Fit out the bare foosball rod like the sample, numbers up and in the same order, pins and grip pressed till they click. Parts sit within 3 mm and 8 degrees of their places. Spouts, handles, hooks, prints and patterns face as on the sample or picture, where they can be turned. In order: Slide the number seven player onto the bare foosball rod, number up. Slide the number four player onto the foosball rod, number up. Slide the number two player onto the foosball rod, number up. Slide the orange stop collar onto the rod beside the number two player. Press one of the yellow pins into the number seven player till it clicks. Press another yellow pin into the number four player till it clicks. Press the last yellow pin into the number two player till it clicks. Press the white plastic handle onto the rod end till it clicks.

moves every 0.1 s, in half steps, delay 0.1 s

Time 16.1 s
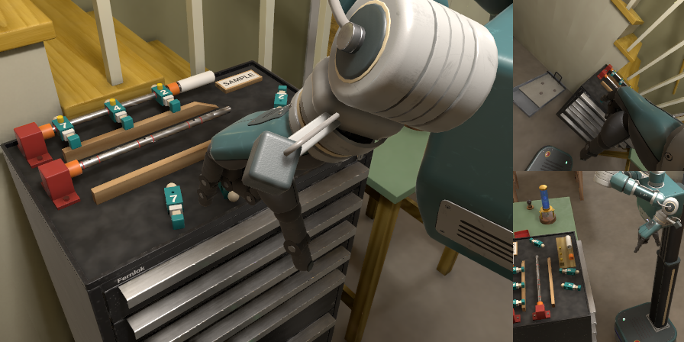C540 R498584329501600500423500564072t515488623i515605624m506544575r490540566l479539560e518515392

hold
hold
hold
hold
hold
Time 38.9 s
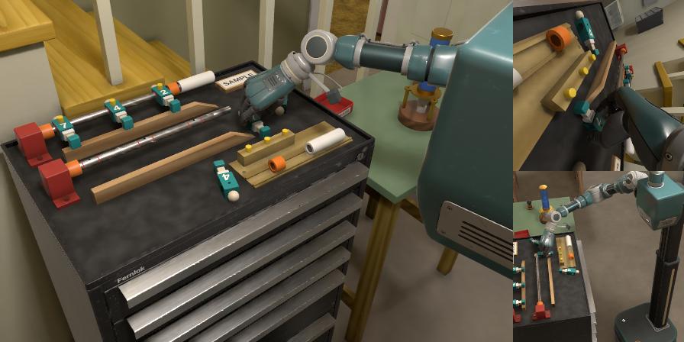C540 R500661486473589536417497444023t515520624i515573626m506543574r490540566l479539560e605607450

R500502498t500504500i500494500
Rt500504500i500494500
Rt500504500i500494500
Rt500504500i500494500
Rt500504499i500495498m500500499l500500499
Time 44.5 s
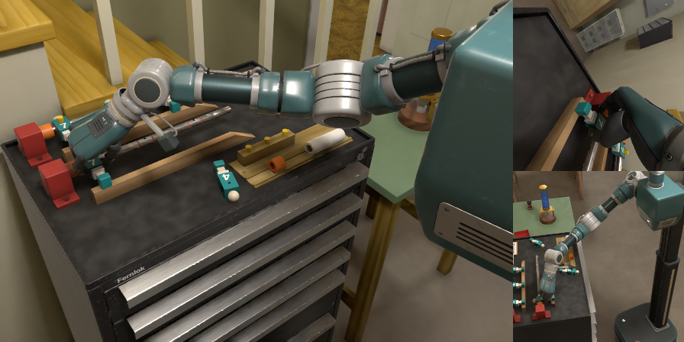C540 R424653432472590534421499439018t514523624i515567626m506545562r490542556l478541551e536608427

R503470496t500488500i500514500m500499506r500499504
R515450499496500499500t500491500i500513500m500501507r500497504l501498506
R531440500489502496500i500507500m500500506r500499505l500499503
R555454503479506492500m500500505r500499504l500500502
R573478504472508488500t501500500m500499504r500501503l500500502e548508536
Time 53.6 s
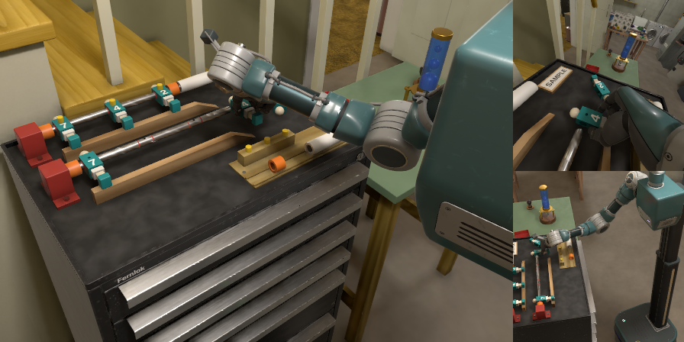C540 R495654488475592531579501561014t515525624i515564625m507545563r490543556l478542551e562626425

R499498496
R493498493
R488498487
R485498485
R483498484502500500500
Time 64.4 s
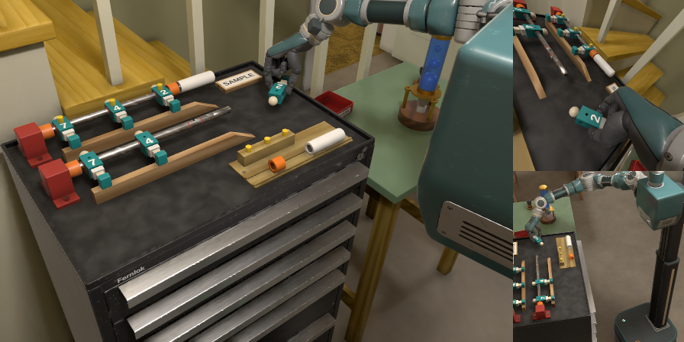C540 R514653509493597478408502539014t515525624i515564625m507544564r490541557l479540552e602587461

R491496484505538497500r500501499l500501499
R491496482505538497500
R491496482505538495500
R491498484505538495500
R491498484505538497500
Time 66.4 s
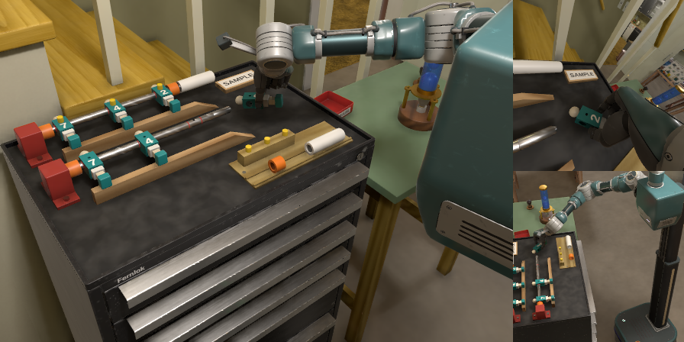C540 R503652496486599508524495597015t515525624i515564625m507545563r490542556l478542551e587595458

R491498484503536507500e461510492
R491496484503536507500
R491496484503536507500
R491498484503536507500
R491500484502536509500
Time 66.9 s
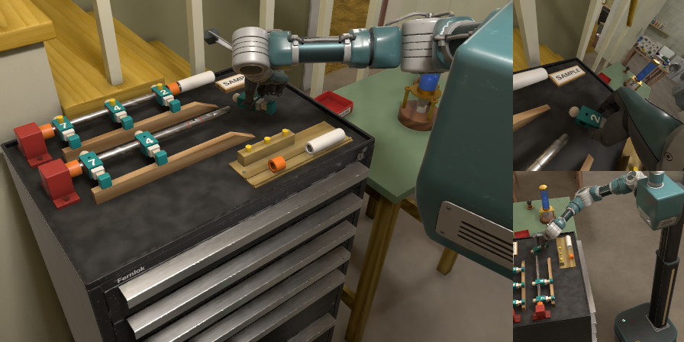C540 R500652493485598516556495583015t515525624i515564625m507545563r490542556l478542551e576599456

R489500482502536509500
R487502481502534509500
R483506480501524506500
R483510482500512502500
R490506488500504500500
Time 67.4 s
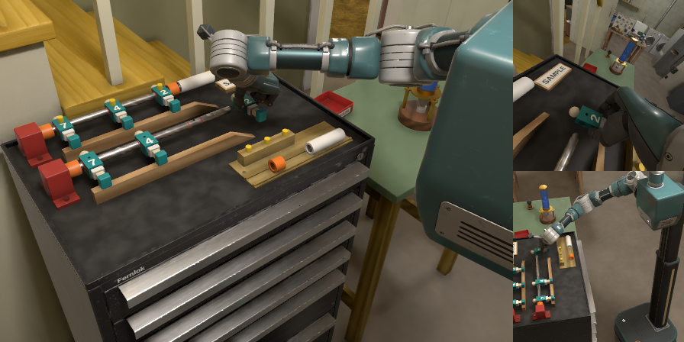C540 R497653489483596522578499562015t515525624i515564625m507545563r490542556l478542551e567603451

R497500493
hold
hold
hold
hold
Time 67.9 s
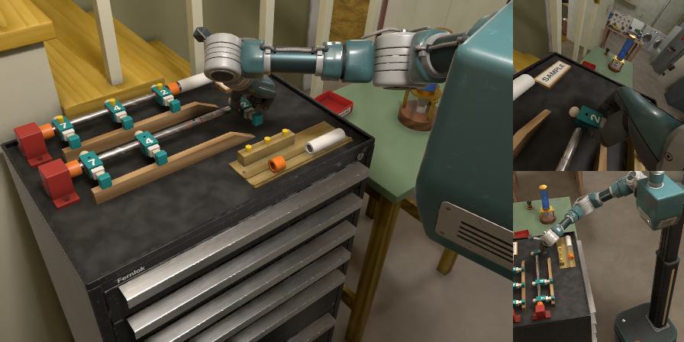C540 R495654488484596523579499561015t515525624i515564625m507545563r490542556l478542551e565604450

R498498498
R498500498
hold
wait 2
R495498493502502500500
R488498487
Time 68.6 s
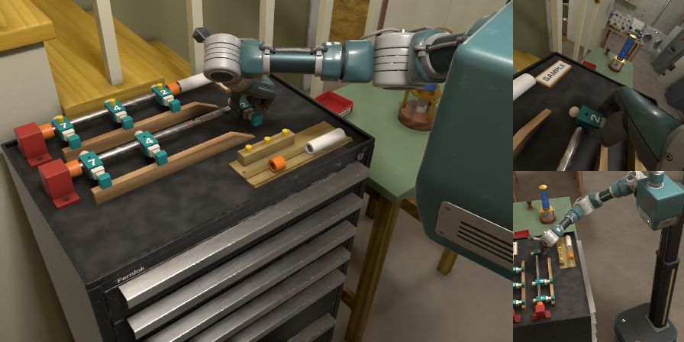C540 R495654488484596523580499561015t515525624i515564625m507545563r490542556l478542551e564604450

R483498482e480494496
R481498482
R477496481
R472496476
R458498465
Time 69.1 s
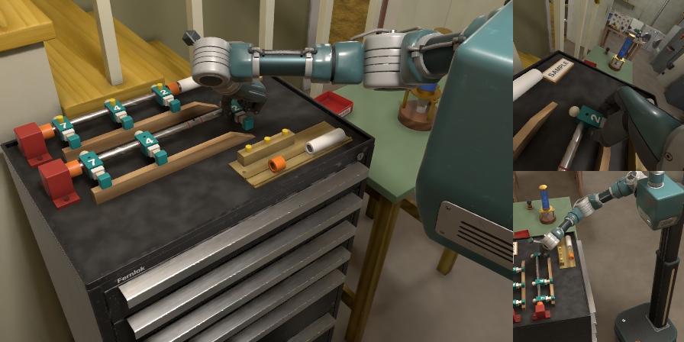C540 R490654484484596523580499560015t515525624i515564625m507545563r490542556l478542551e560603448

R444498452
R435498446
R435500446
R449500457
R469498471
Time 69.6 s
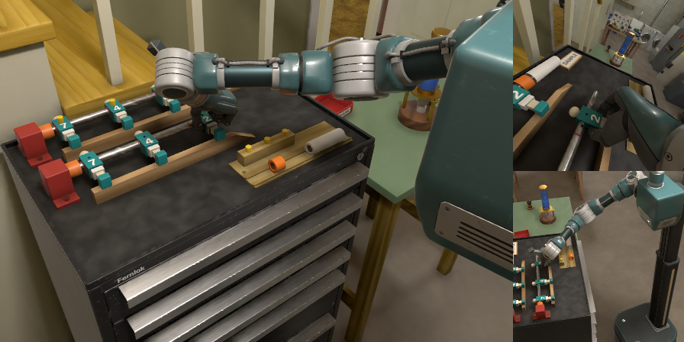C540 R474654472484596523580499560015t515525624i515564625m507545563r490542556l478542551e545603439

R486498487
hold
hold
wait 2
Rt501508498i501492498
R501496496t500499500i500499500
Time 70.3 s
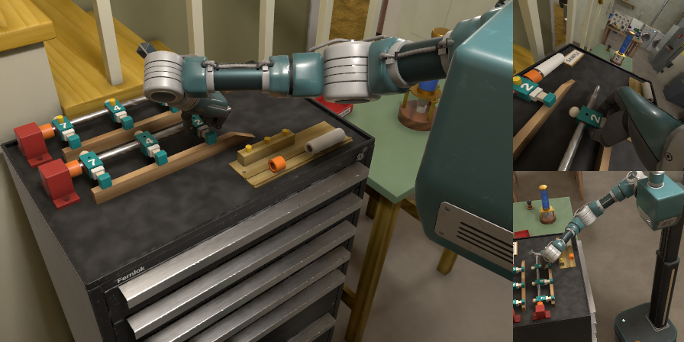C540 R471654470484596524580499560015t515525624i515564625m507545563r490542556l478542551e541603436

Ri500501500
Rt500499500i500502500
Rt500499500i500502500
R500494498t500498500i500502500
R500482498t500492500i500510500m500499504r500500503l500499503e496488507
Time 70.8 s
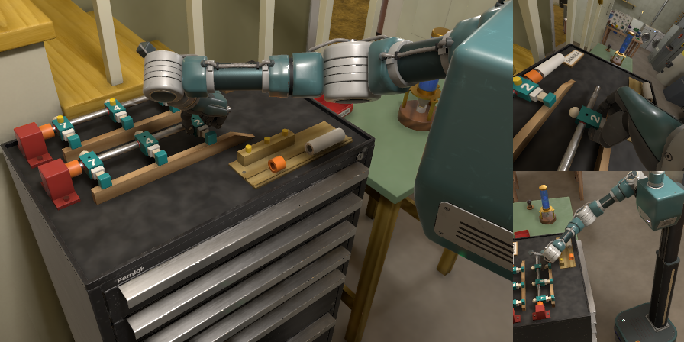C540 R471654470484596523580499560019t515522624i515567626m507545563r490542556l478542551e541603436

R503470496500498500500t500488500i500515500m500498507r500499504e501484515
R512456492500490500500t500491500m499498507r500498507l501498506
R521452488500480498500t500496500m499500506
R527466485498472498500m499501504r500500504l500500503
R532486482498466500500m500501503r500500502l500500502
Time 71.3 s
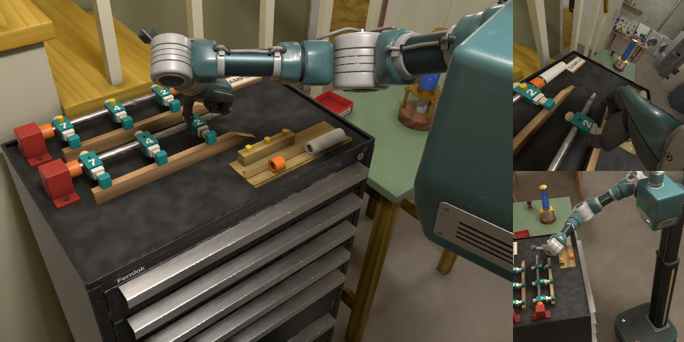C540 R474644468482596522573499568036t514512624i515582626m506543572r490540563l479539557e545600442

R534496480500464500500r500500502l500500502
R535500478500462500500
R533500478502462500500r500500501
R533500480502462500500r500500501e564494529
R534500480502462502500e566490527
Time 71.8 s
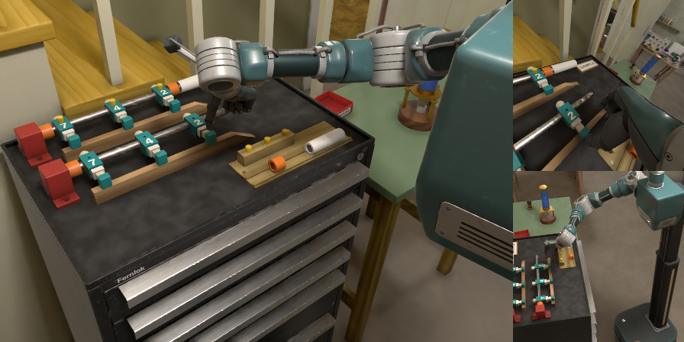C540 R483643463475596514545498589036t514512624i515582626m506544574r490540565l478540559e562602450

R534498482502464502500e569490524
R534498480504464503500e569488522
R534500480503462505500
R534500480503462505500
R534498482505464505500
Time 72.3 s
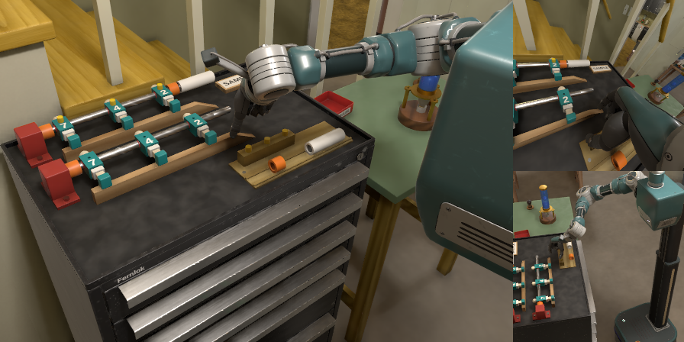C540 R492644459469595507511497599036t514512624i515582626m506544574r490540566l478540559e581599456

R533500480505464505500
R533500480505464505500
R534500480505464507500
R534498480507464507500
R534500480507464507500
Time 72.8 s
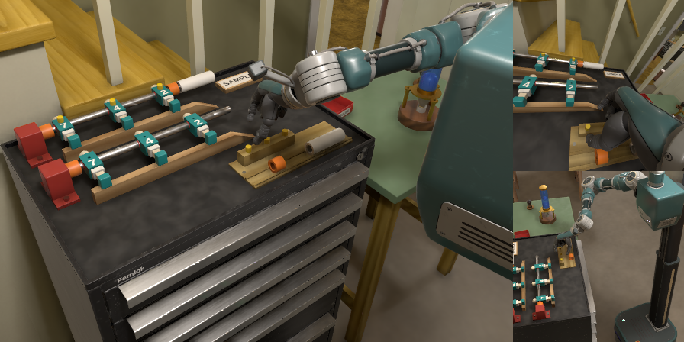C540 R501644454462593499478492597036t514512624i515582626m506544574r490540566l478540559e600594458

R533500480507464507500
R534502480508464510500e566454497
R534504482508464510500e562454494
R532514484508468510500
R528526483506472509500
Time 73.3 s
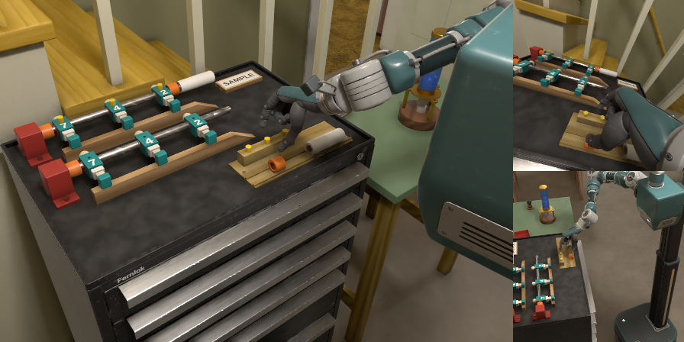C540 R511645449456589492446481582036t514512624i515582626m506544574r490540566l478540559e621583457

R517532487503482505500
R505530493
R498518498
R498506498
hold
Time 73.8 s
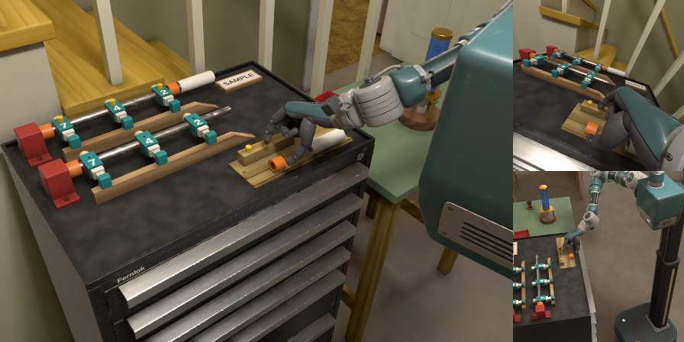C540 R513651447455588489440479577036t514512624i515582626m506544574r490540566l478540559e623583456

hold
R500508498t501505500i500495500
R500520498
R498528498i500495500
R501530496502500500500t500504500i500494500
R501526496t500504500i500494500
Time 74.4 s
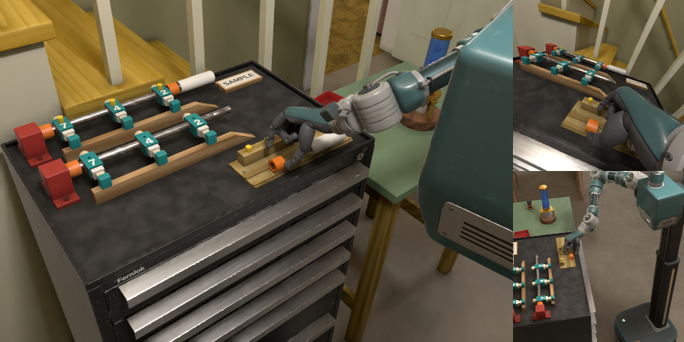C540 R513655447454588490440478577030t515516624i515577626m506544574r490540566l478540559e623585455

R501520496t500504500i500494500
R500512498t500504500i500493500
Rt500504500i500493500
Rt500504500i500493500
Rt500504500i501493500
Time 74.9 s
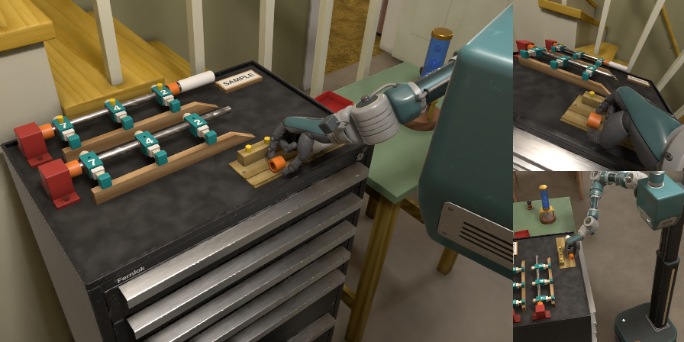C540 R513660447454588490440478577019t515522624i515567626m506544574r490540566l478540559e622588455

Rt500505500i500498499
Rt499501500i500496499
Rt500506499i501490498r500500499
Rt501511497i502485496m500500497r500500497l500500498
Rt502515496i503482494l501500497
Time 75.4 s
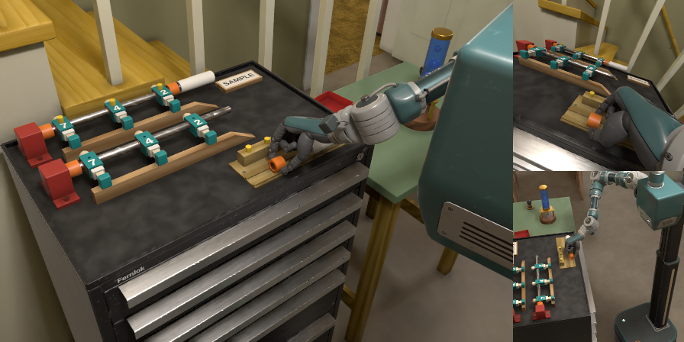C540 R513660447454588490440478577015t515524625i515565626m506544574r490540566l478540559e622588455

Rt501514496m500500497r500500497
R501498496m500500497r500500497l501501498
R501488496i502484495m500500497r500500497l500500498
R500474498m500500497r500500497l500500498
R497454505
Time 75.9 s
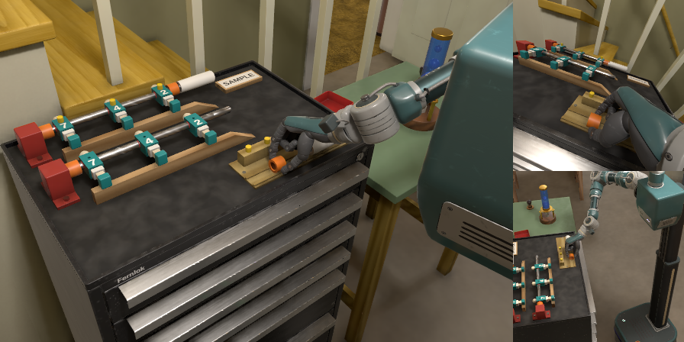C540 R513659447454588490440478577014t515524624i515563626m506544569r490540561l479540555e622588455

R490442520i502485495m500500497r500501497l500501498
R479452547
R470472571
R465488585m500500497r499501498l500501498e479488512
R464494587e473492513
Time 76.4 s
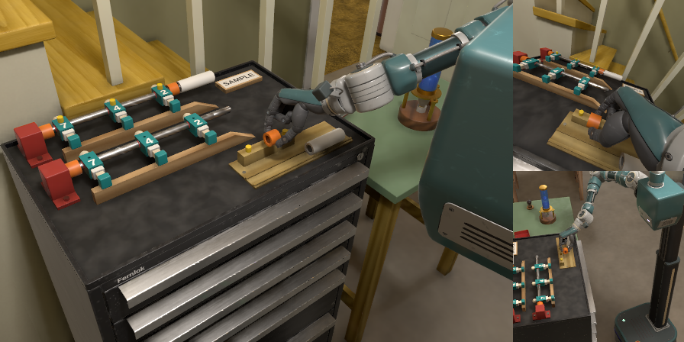C540 R509648457454588490440478577014t515524624i515563626m507544566r490541558l479541553e622582457

R464498589e469494514
R464498587m500501499r500502499
R464498587
R465500583500502500500
R466510567
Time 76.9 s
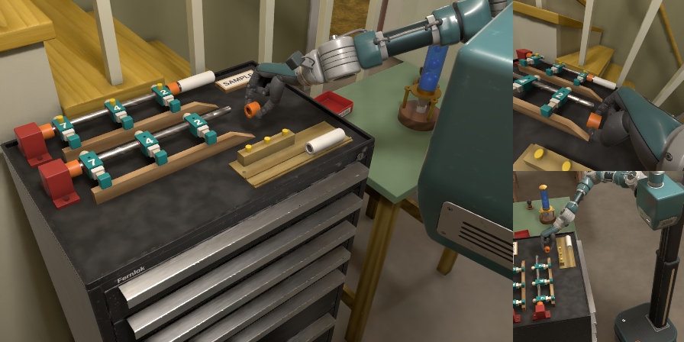C540 R498648485454588490440478577015t515524624i515563626m507545563r490543556l478542551e610581461

R468522547
R478526518
R488522498
R498514491
hold
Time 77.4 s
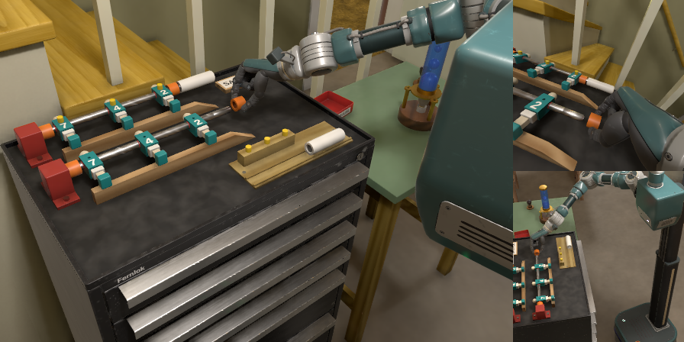C540 R491654493454588490441478577015t515524624i515563626m507545562r490543556l478542551e603585462

hold
hold
R493500493
R488500489500498500500
R484498487
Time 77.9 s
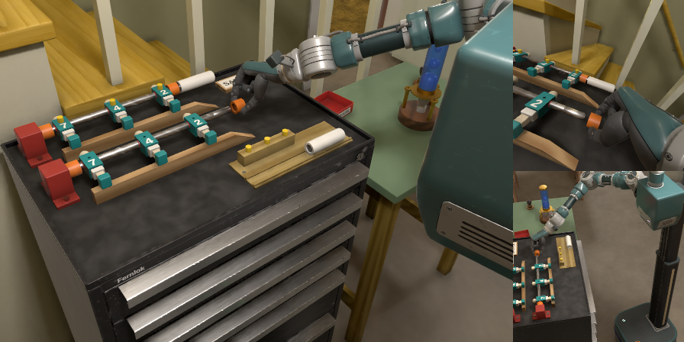C540 R491654493454588490441478578015t515524624i515563626m507545562r490543556l478542551e602585462

R485498485
R483498484
R481498482
R474498477e480504500
R467498469e473506501
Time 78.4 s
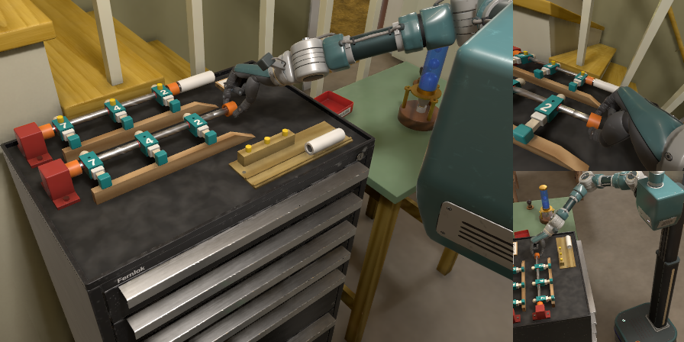C540 R486654489454588490440478577015t515524624i515563626m507545562r490543556l478542551e599587462

R456498463
R453498460
R461498468
R474498477
R488498487
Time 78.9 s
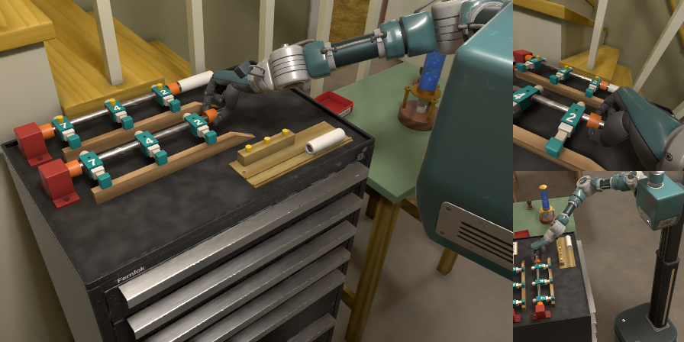C540 R475654480454588490440478577015t515524624i515563626m507545562r490543556l478542551e590590461

R497498493
hold
hold
Rt500508499i501492498
R501496496t500501500i500499500
Rt500499500i500501500
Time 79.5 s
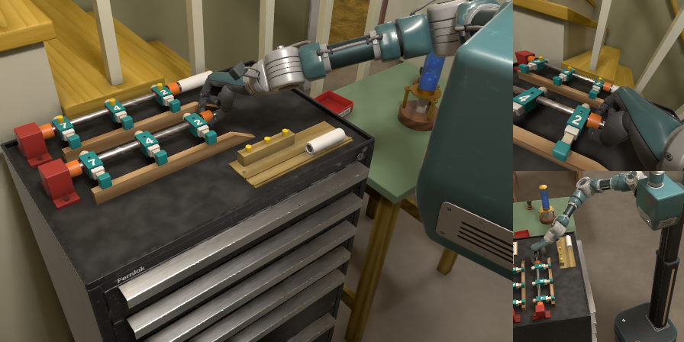C540 R474654480454588490440478577015t515524624i515563626m507545562r490543556l478542551e590591461

Rt500499500i500502500
Rt500498500i500502500
R500494498t500497500i500502500
R500484498t500492500i500511500m500499504r500498504l500499503
R501472494t500488500i500515499
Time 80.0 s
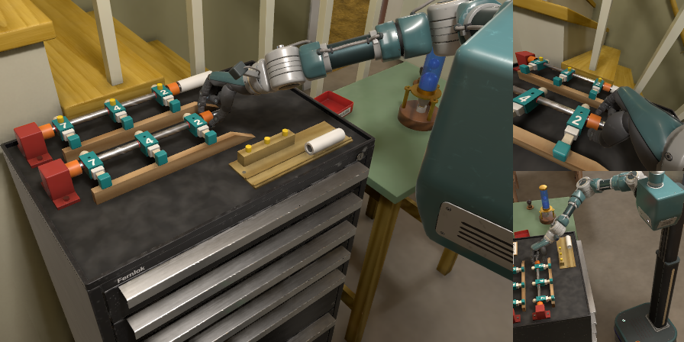C540 R474653480454588490440478577020t515521624i515566626m507545562r490543556l478542551e590590461

R509460485505494497500t500485500i500518499m500498507r500498507l501498506
R516458479508490491500t500490500m500499507r500500504l500499503
R519472477508490489500t500497500i500506500m500500506r500500504l500500503
R517490477506490491500m500500504r500500502l500500502e509478506
R511500484r500500502e505488503
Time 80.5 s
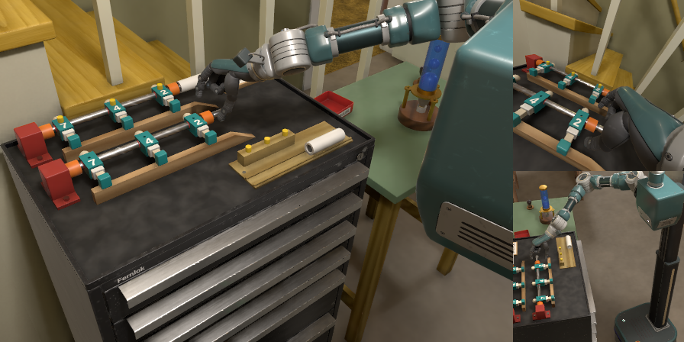C540 R477645477459591491435478573044t515506625i515586625m507543572r490541563l478540557e593584463

Rr500500502e500494502
Rl501500501
Rr500499501
hold
Rt500498500i501503500m499500504
Rt500492501i503509501m499502521
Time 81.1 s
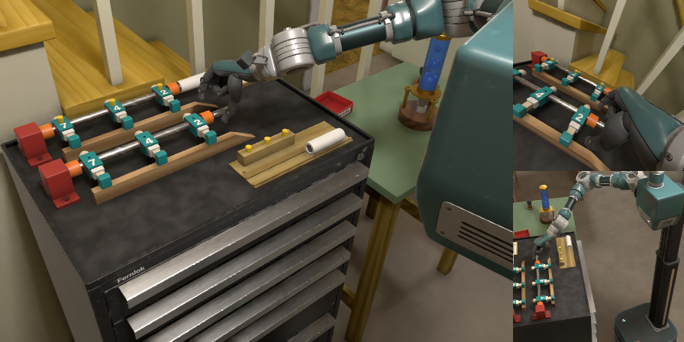C540 R478645475461592491433478571043t515507625i515587625m506543575r490540566l479540559e594582463

Rt500486500i505512501m498523542
Rt500484498i506512499m500555544l500499501
Ri506510498m501554528
Rm502537509
Rm501517500
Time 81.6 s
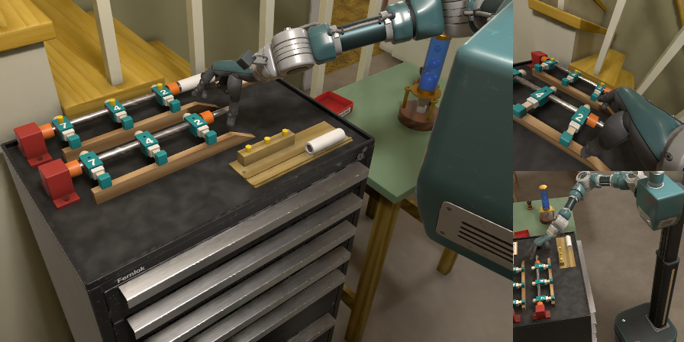C540 R478645475461592491433478571096t515489623i523604625m506598626r490540566l479539560e594582463

Rt500499500
Rm500504499
hold
R501498496502498500500t500507501i500497501m500497500
R506498489505496497500t500512501i500492501m500491500
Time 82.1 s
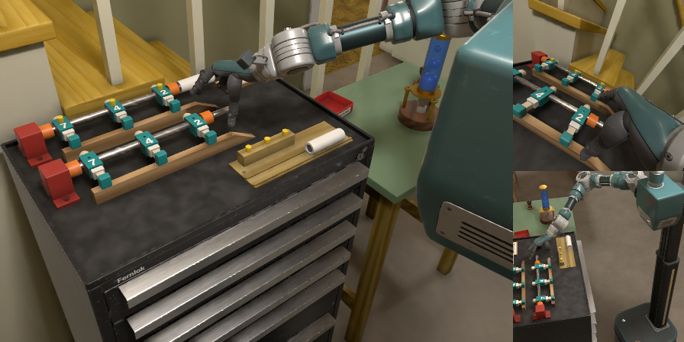C540 R478645475461592491432478570096t515489623i524605625m506605625r490540566l479539560e594582463

R516498479506492491500t500512501i500489501m500487500
R527496465511484486500t500513500i500488500m500488500
R536496452514478482500t500512500i500489500m500488500
R541498447514476478500t500513500i500489500m500488500
R543500445513474476500t500514500i500489500m500488500
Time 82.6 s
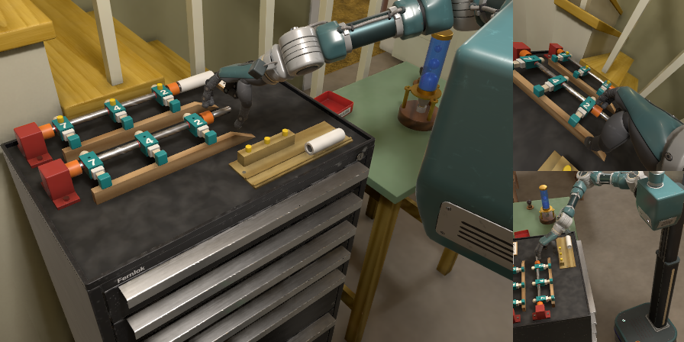C540 R485645467473596495421481559065t515508624i524588626m506588625r490540566l479539560e597579464

R541500445511474476500t500512500i500489500m500488500
R541500447511474478500t500510500i500488500m500488500e507474504
R534506454508478481500t501500500i500495500m500496500e504480503
R525514466505484485500t500503499i500497499m500498499r500500499l500500499e500490502
R514522480502492490500t499500500i500497500m500498500r500500501l500501500
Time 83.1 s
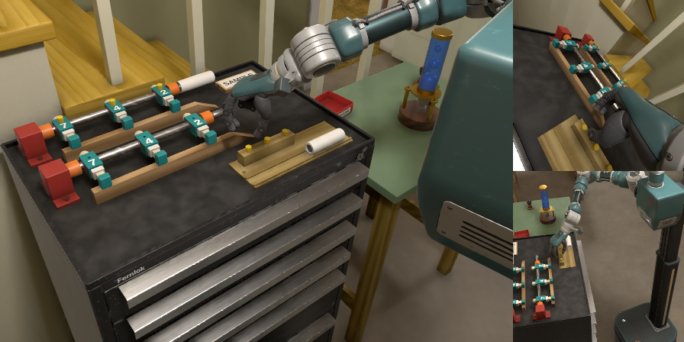C540 R496646455492600501408493538037t515521624i524573626m506573625r490540566l479539560e599573465

R504522493t500503500i500495500m500496500r500500501
Rt500500501i500499500m500499500
Rt501506499i500498499m500498499r500500499l501500499
R501498496t500502500i500499500m500499500l501500500
Rt500504499i500498500
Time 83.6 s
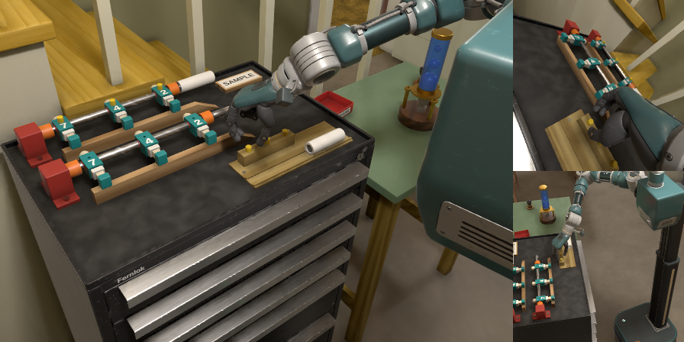C540 R498650454495600501407495536029t515525624i524569625m506570624r490540566l479539559e599574465

R501502496t500500501i500500501
R500510498t500503500i500496500m500496500
R500518498t500503500i500495500
R499522496t500505500i500494500m500496500
R499522496i500495500m500496500
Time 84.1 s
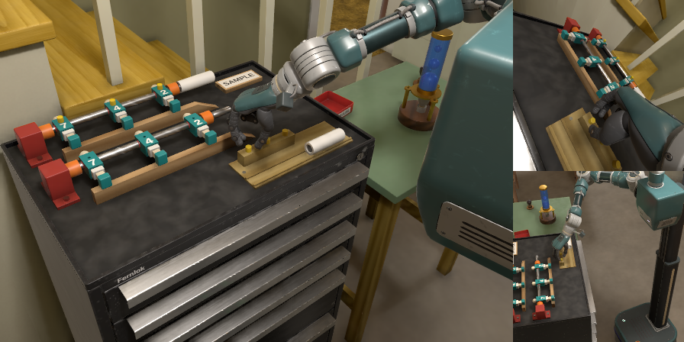C540 R498652454495600501407495536022t515529624i524565625m506566625r490540566l479540560e598575465

Rt500504500i500495500m500496500
R500502498t500504500i500494500m500496500
Rt500504500i500495500m500496500
Rt500499500i500494500m500496501
Ri500494500m500496501
